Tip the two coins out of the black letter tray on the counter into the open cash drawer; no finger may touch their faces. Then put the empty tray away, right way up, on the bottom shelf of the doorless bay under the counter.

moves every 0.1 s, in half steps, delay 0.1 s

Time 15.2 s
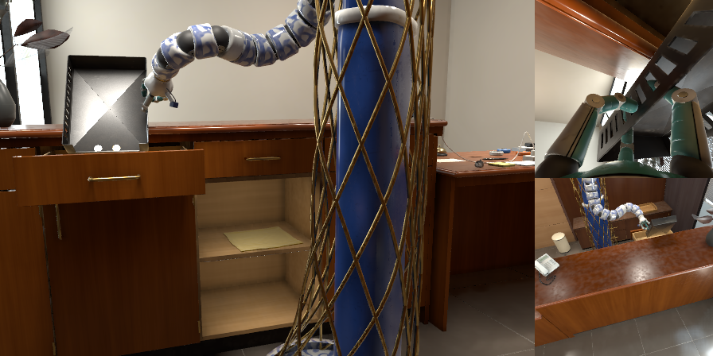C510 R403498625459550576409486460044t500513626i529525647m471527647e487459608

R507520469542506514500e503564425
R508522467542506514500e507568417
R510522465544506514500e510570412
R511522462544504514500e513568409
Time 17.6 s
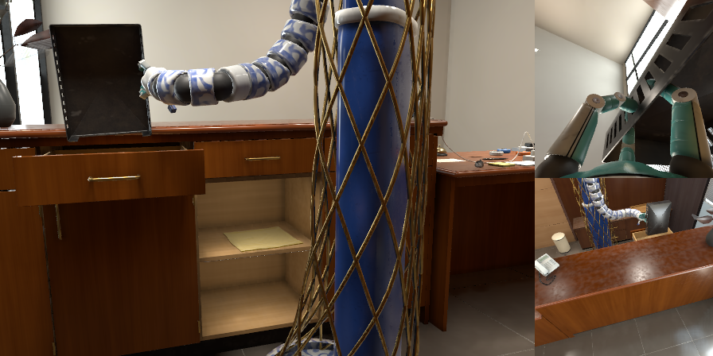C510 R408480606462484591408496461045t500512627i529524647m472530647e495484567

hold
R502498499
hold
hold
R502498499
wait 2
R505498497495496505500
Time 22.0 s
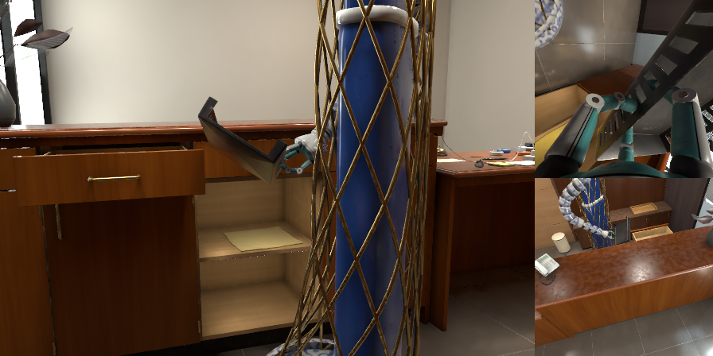C510 R513554579427564475431432525042t500512627i529525647m472525647e611464610

R588570529465498467500
R570564545467504464500
R554558560472510463500
R533548571478514464500
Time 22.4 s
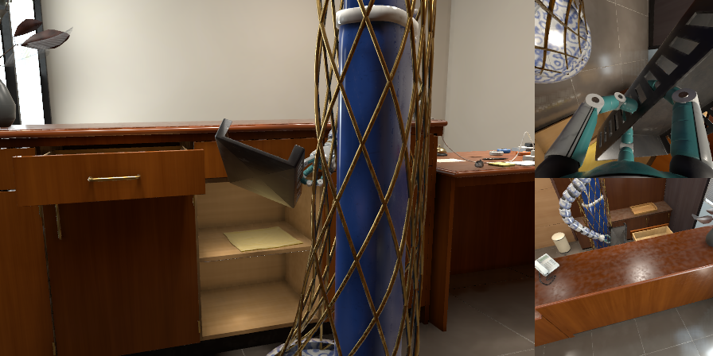C510 R529566582439569460421452538043t500512627i529526647m472525647e608464627

R517540578485518468500
R502530570491516475500
R495520554498514483500
R495510532500510492500
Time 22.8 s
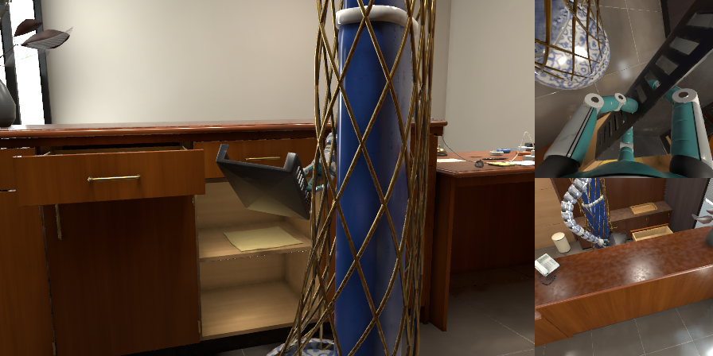C510 R534573594450575456417474549043t500512627i529526647m471525647e598464644

hold
hold
hold
R499496498503500503500
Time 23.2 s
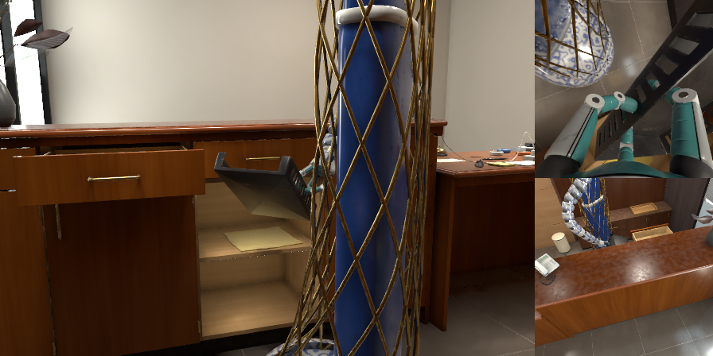C510 R533575598452577458418478553043t500512627i529526647m471525647e595463647

hold
hold
hold
hold
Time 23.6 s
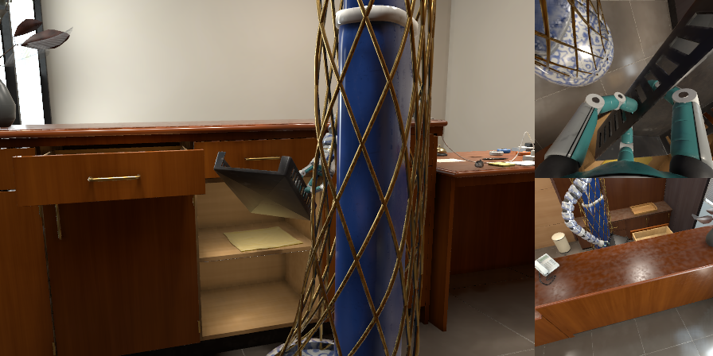C510 R533575598452577458418478553043t500512627i529526647m471525647e595463647

hold
R498500500
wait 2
R498498500
hold
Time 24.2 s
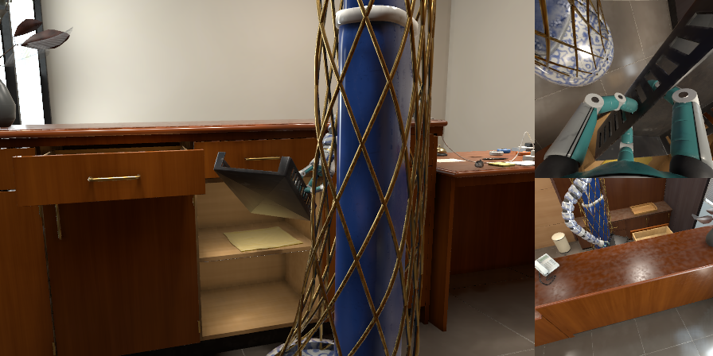C510 R533575598452577458418478553043t500512627i529526647m471525647e595463647

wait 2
R499500498
R499506498e502508500
R498518500e502520500
R498532500e502532499
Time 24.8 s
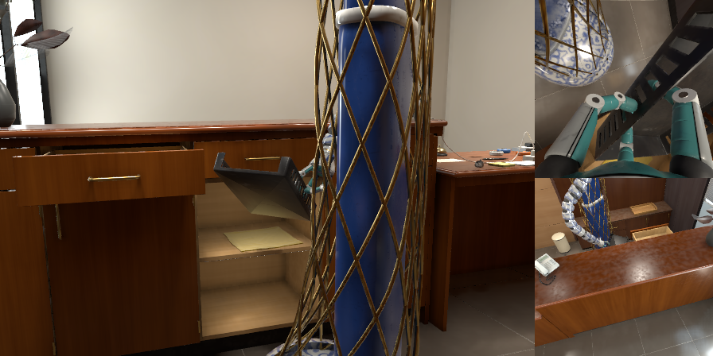C510 R533575598452577458418478553043t500512627i529526647m471525647e595464647

R500544500e506544491
R500550498e505550489
R500548498e507548489
R499544498e506544491
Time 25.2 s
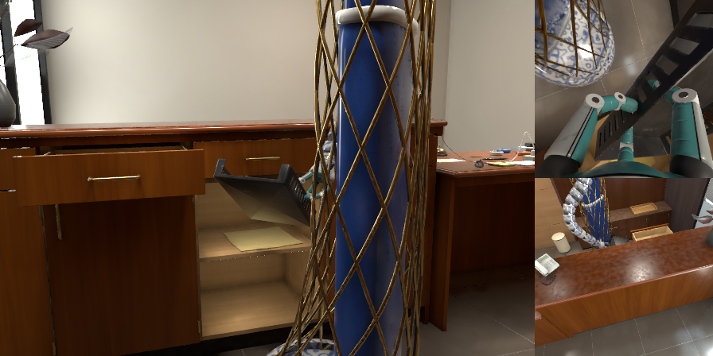C510 R533583598452577458418478553043t500512627i529526647m471525647e594472647

R498538500e507540496
R498538500e509540496
R500542500e509544496
R500544500e510546494
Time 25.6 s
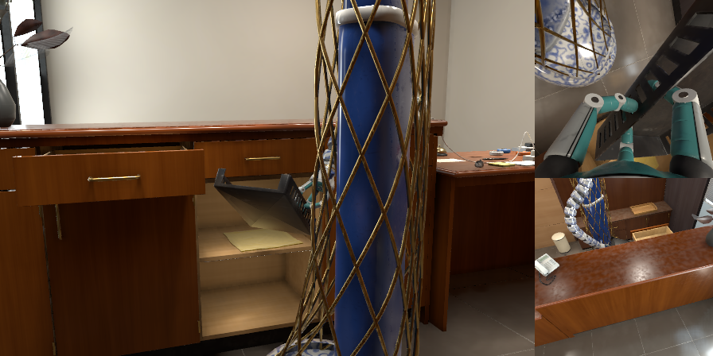C510 R533589598452577458418478553043t500512627i529526647m471525647e594477647

R500546498e508548492
R499542498e508544494
R499540498e508542494
R498538500e509540496
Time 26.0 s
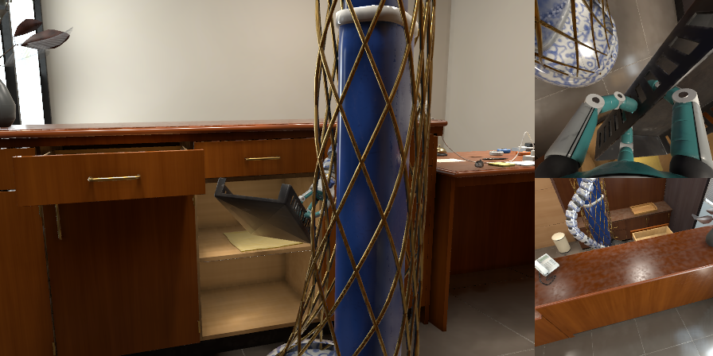C510 R533597598452577458418478553043t500512627i529526647m471525647e594485647

R500540500e509542496
R500544500e510546494
R500546500e508548494
R498542500e508546494
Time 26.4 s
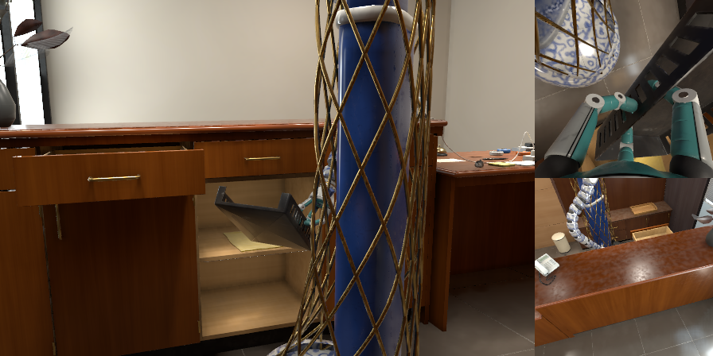C510 R533604598452577458418478553043t500512627i529526647m471525647e594492647

R499542498e508544494
R500542498e508544494
R500540498e510542494
R500542500e508544494
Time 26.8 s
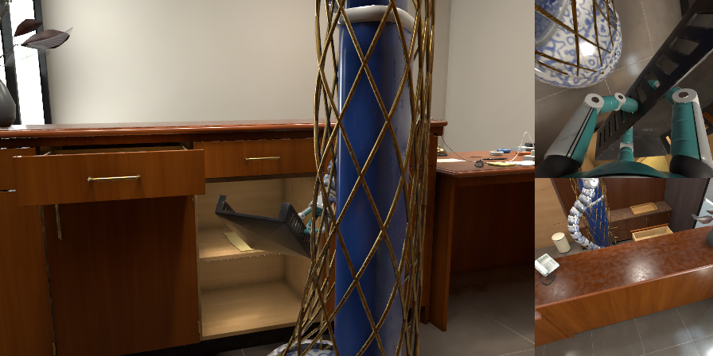C510 R533611598452577458418478553043t500513627i529526647m471525647e594499647

R500538500e510540494
R498540500e508542494
R498540500e508542494
R498540500e508542494
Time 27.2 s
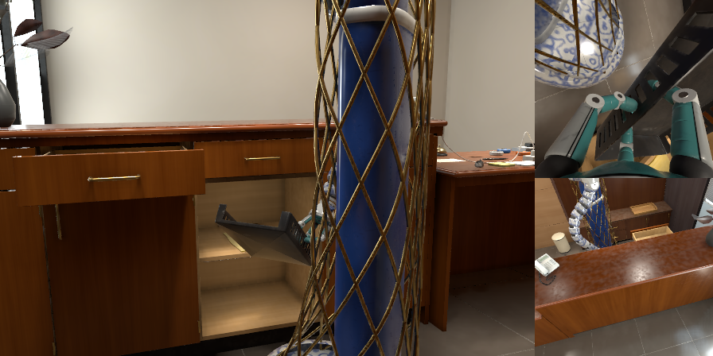C510 R533618598452577458418478553043t500512627i529526647m471525647e594506647

R500540500e510542494
R500540500e510542494
R500538498e510542494
R500530498e511536498
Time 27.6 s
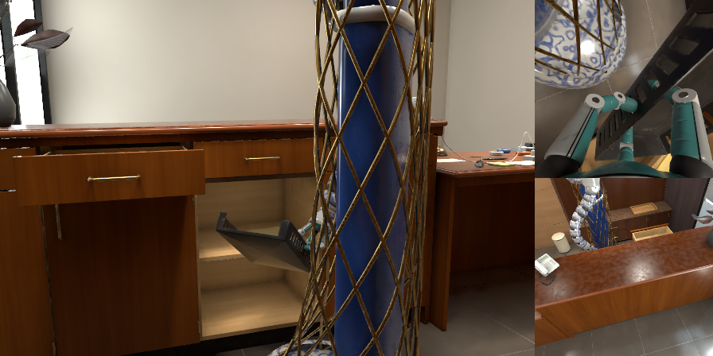C510 R533625598452577458418478553043t500512627i529526647m471525647e594513647

R500520498e511526498
Re510514500
Re512508494
Re510502494
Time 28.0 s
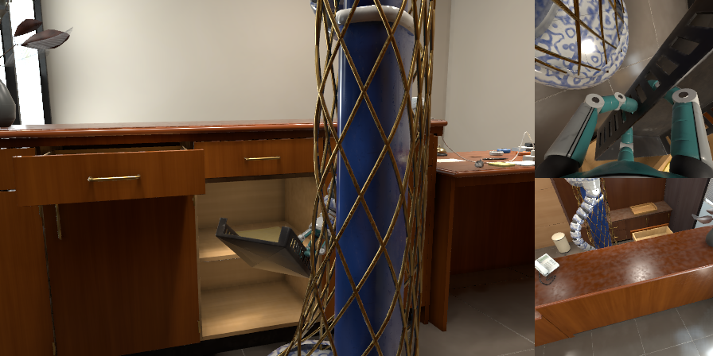C510 R533629598452577459418478553043t500512627i529526647m471525647e594518648

Re510502492
R500498500e508500494
Re508502494
hold
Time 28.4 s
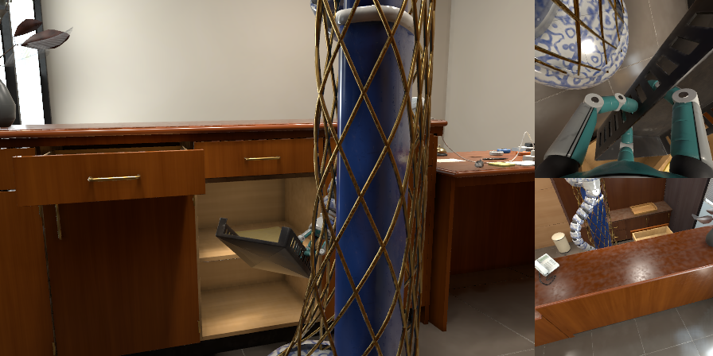C510 R533629598452577458418478553043t500512627i529526647m471525647e594518648

hold
hold
R500504500
R500514500e500514502
R500526500e500528502
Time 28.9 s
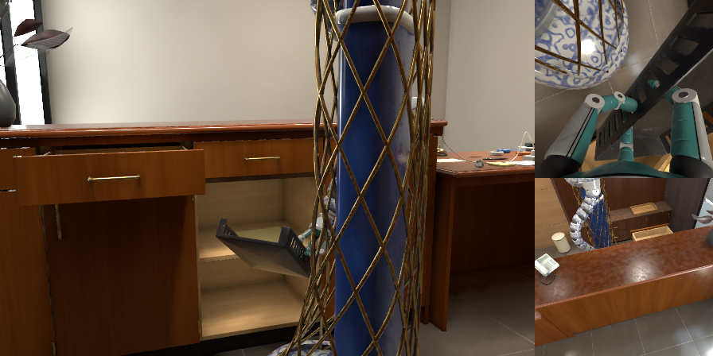C510 R533630598452577458418478553043t500512627i529526647m471525647e594518648

R498538500e500540500
R498550500e501550494
R498552500e504552493
R499550498e506550493
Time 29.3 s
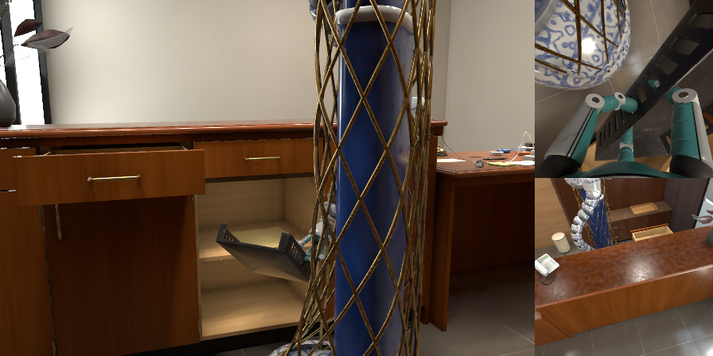C510 R533635598452577458418478553043t500512627i529526647m471525647e593524648

R500546500e508548494
R500544500e508546494
R500542500e508544494
R500542498e508544494
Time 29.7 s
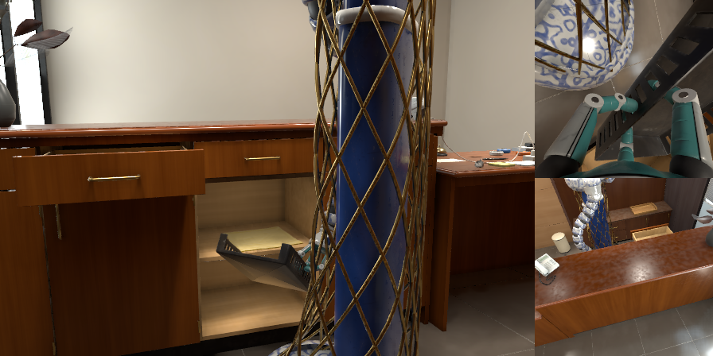C510 R533644598452577458418478553043t500513627i529526647m471525647e593532648

R500540498e507542496
R500542500e507544496
R498540500e507542496
R498542500e508544494
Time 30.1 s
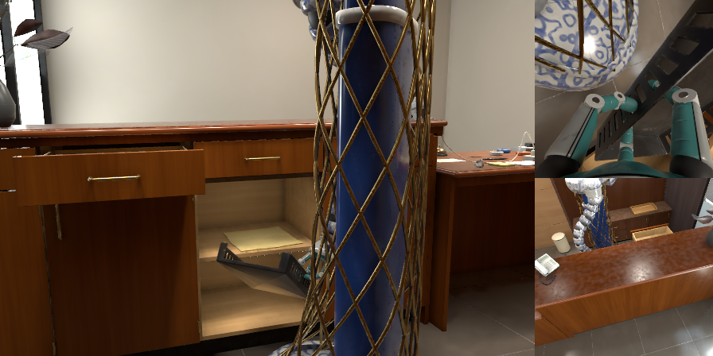C510 R533651598452577458418478553043t500512627i529526647m471525647e593539648

R500540500e510544494
R500542500e510546494
R500544500e508546494
R500542500e508544494
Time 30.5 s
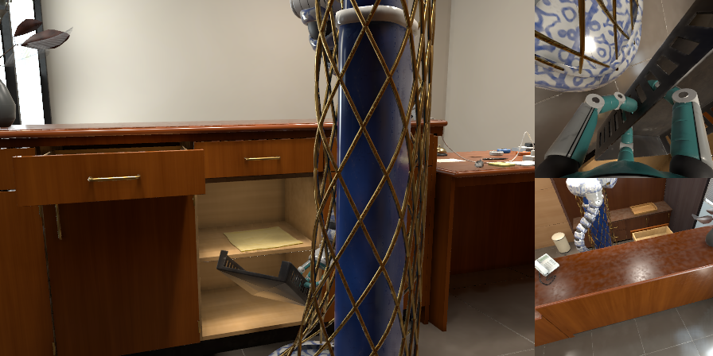C510 R533658598452577458418478553043t500512627i529526647m471525647e593546648

R500540500e507542496
R500540500e507542496
R500538500e507542496
R498540500e508542494
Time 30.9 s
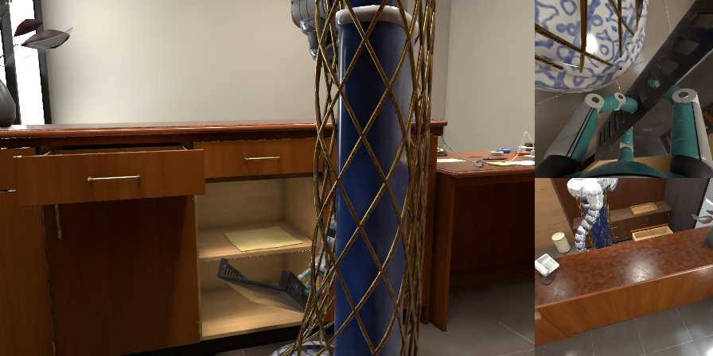C510 R533665598452577458418478553043t500512627i529526647m471525647e593553648

R500540500e508542494
R500540498e508542494
R500538498e509540496
R500540500e509542496
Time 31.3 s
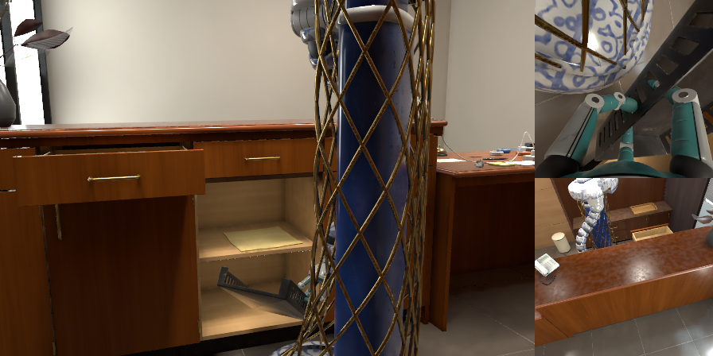C510 R533672598452577458418478553043t500512627i529526647m471525647e593560648

R500542500e507546496
R500542500e508544494
R500542500e508542494
R500536500e510538494
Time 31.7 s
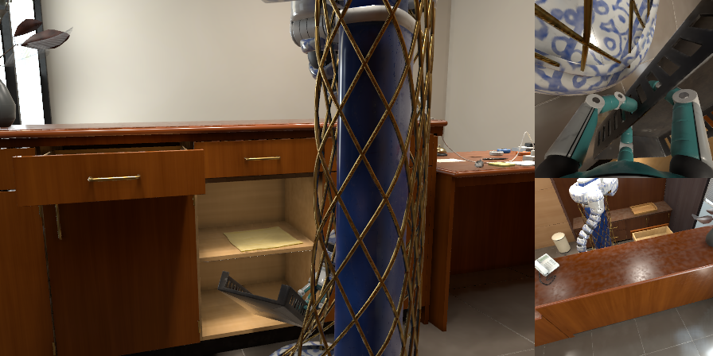C510 R533679598452577458418478553043t500512627i528528646m471524648e593567648

R500526500e511530498
Ri500485499m500492499e510520500
Rm501493499e509510498
Re508506494
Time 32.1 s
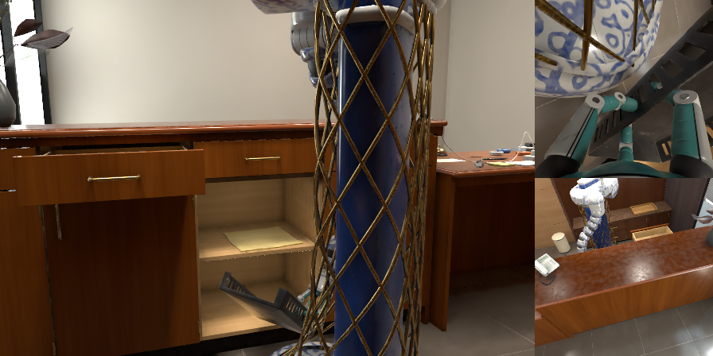C510 R533684598451577458419478554044t500512628i528530646m471523648e593572649

Ri501484500e508500492
Re506500493
Re506502493
hold
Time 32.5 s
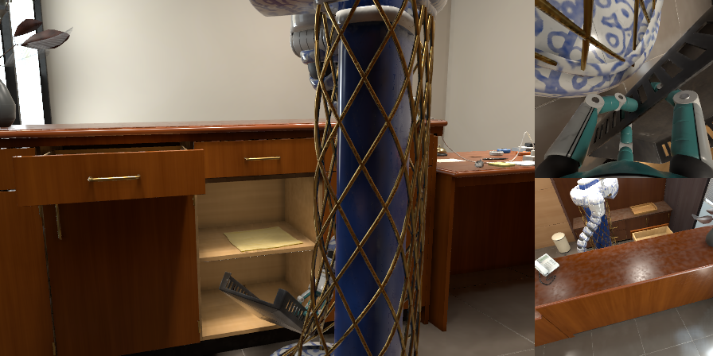C510 R533684598452577458419478554045t500513628i528530646m471523648e593573649

hold
R500500502
R497504514504502499500
R491508529508508494500
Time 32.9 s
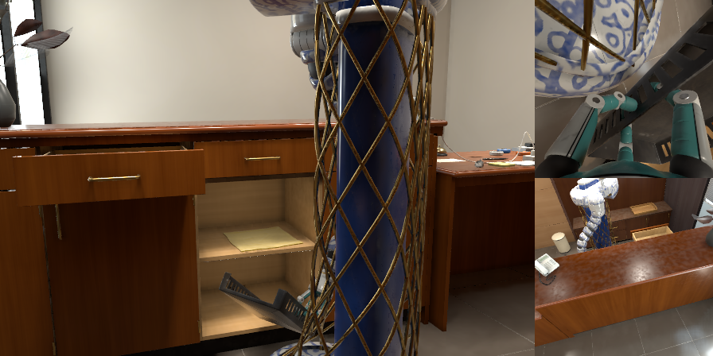C510 R533684598452577458419478554044t500512628i528530646m471523648e593573649

R482512551511518488500
R474516566514524485500
R469522579518530484500
R464526584520534484500
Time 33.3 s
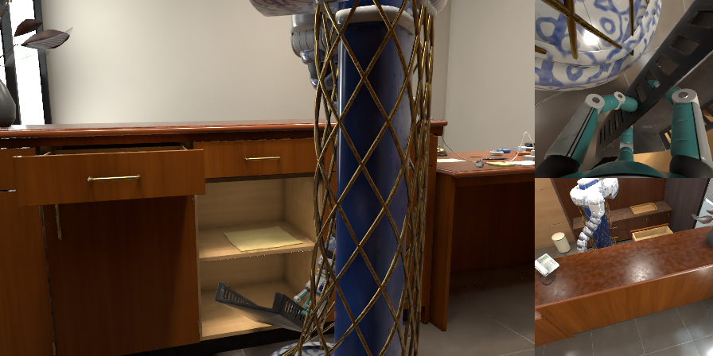C510 R530686605454581464422482560043t500512628i529526647m471525647e591572650

R459530589523538483500m501491499
R455534588524540483500
R451536585524540483500
R450538583526538484500
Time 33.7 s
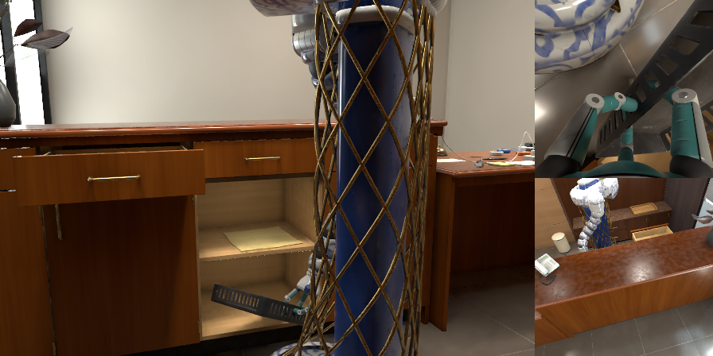C510 R524691619458589481433483572043t500512628i529526647m471525647e586573648

R449540585526538484500
R446540582526538484500e440544459
R442540581526538484500e427548460
R444542583527538482500e419552459
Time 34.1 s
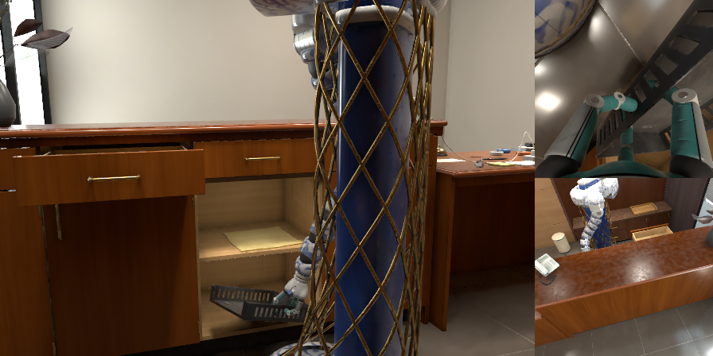C510 R515698633465594500447481583042t500511628i529525647m471525647e577578643

R438542582527538482500e411558448
R442540581527538480500e407558449
R442534571525536481500e404556447
R452530565523532483500e409552452
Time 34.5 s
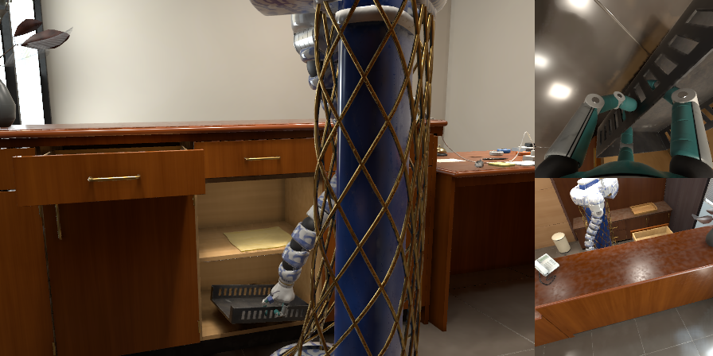C510 R506706646478596518463475589042t500511628i529525647m471525647e562586638

R460522550520526486500e420542457
R471514536517518490500e438532467
R484506523e462522477
Re481512483
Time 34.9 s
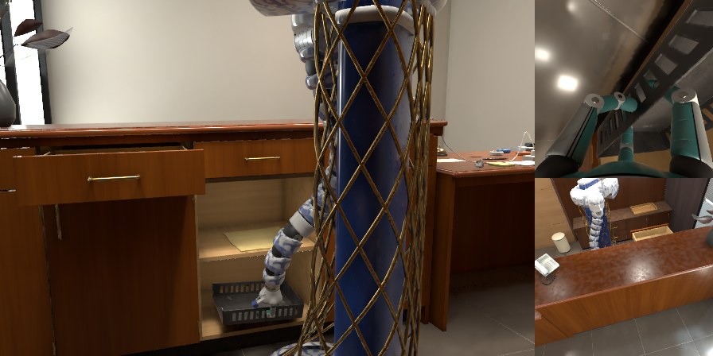C510 R499711656490595529475470592042t500512628i529525647m471525647e548592633

hold
hold
R500498500
R500498500504502499500
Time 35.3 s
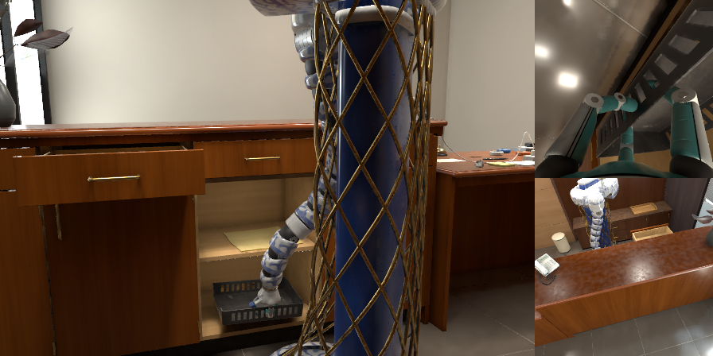C510 R498711657492595531476468592042t500512628i529525647m471525647e546593632

hold
hold
hold
hold
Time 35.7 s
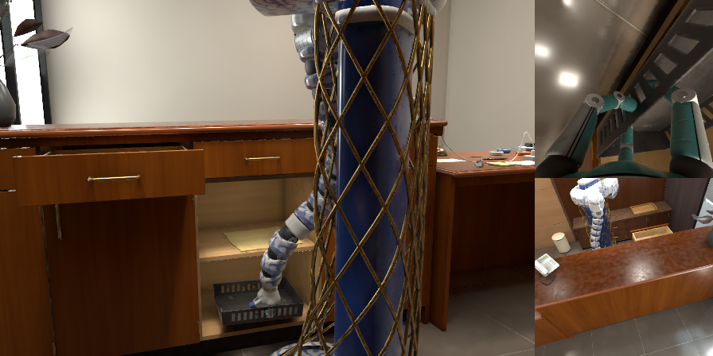C510 R498712657493595531476468592041t500511628i529524647m472525647e545593631

hold
R500496500
hold
R500496502
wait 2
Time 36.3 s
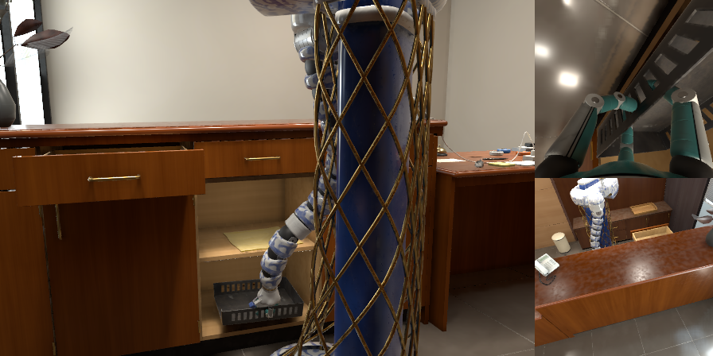C510 R498711657493595531476468592042t500512628i529524647m472525647e545593631

hold
R496502516504498501500
R492508535
R486516558
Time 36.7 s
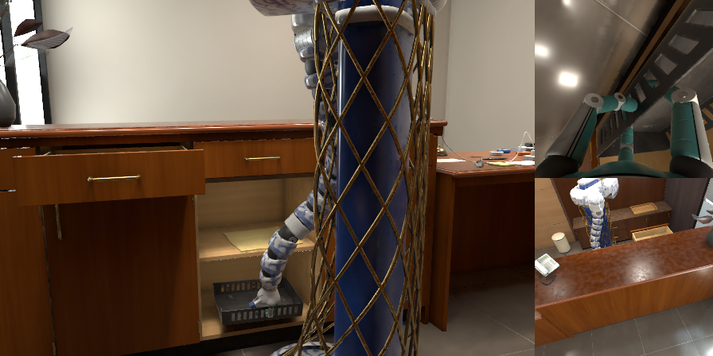C510 R498712659493595532476468592042t500512628i529524647m472525647e545593631

R487520573506498499500
R487522575
R487522571
R486522558502500499500
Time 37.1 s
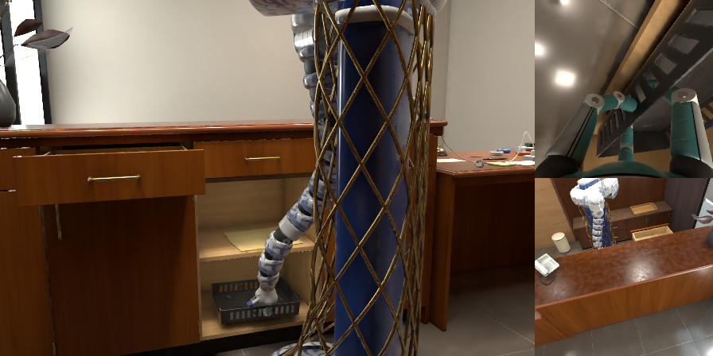C510 R495716670493594532475467591041t500511628i529524647m472525647e538595634

R487522548
R496522536500500498500
R495518523500500500500
R497512514
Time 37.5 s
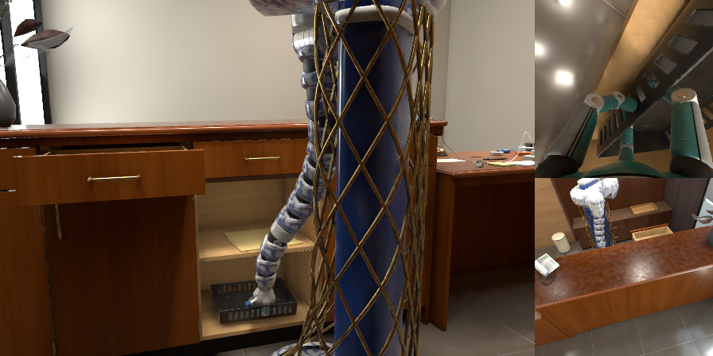C510 R493720677493595530475469592042t500511628i529524647m472525647e527596634

hold
hold
hold
hold
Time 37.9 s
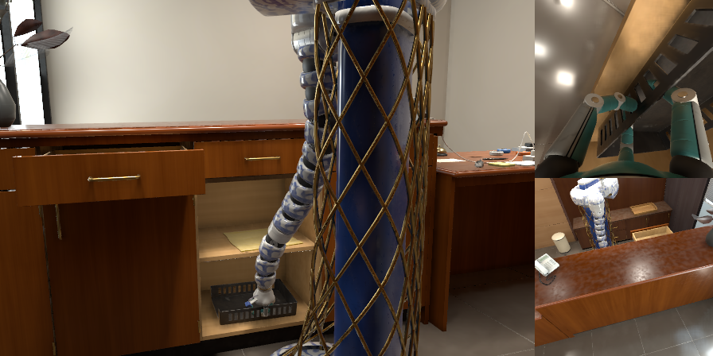C510 R493721678494595529475470592042t500512628i529524647m472525647e523597633

hold
hold
R500502502
R500504502e481508492
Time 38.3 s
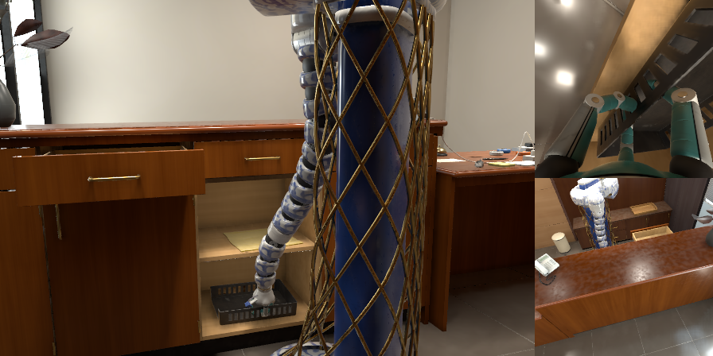C510 R493721678494595530475470592041t500511628i529524647m472525647e523597633

R500508500e471510485
R498508500e462510477
R499508498e465512473
R500496498e507502504
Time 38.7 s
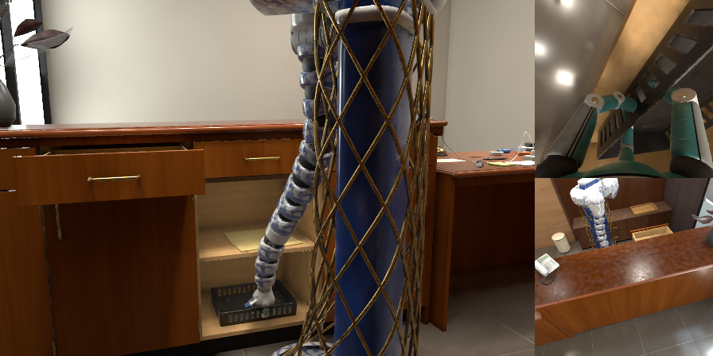C510 R493722678494595530474470592042t500511627i529524647m472526647e519597632

R500494498e516500510
Re520500511
R500496500e509504504
Re504506499
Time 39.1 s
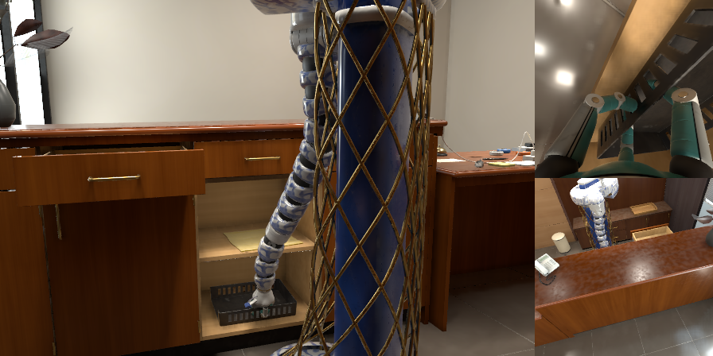C510 R493722677494595530474469592042t500512628i529524647m472526647e520597632

Re502506499
R501498502e501508496
Re499506494
R500496498
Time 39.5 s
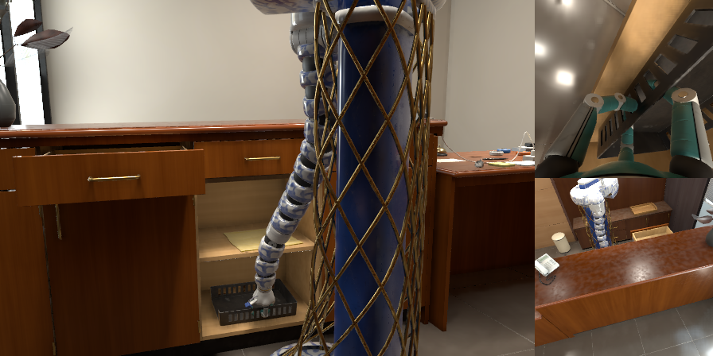C510 R494722678494595530475470592043t500512627i529525647m472526647e520596633

R500500498
R500502500
R496506501e475506494
R497506503e476506496
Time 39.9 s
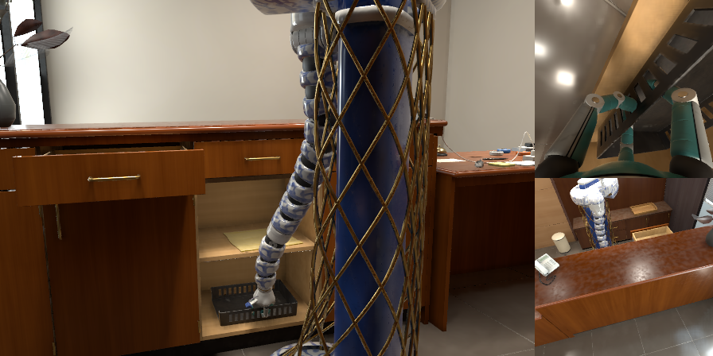C510 R494722677494595530475470592042t500511628i529524647m472525647e521597632

Re480506497
Re486508499
Re492508498
Re497508495
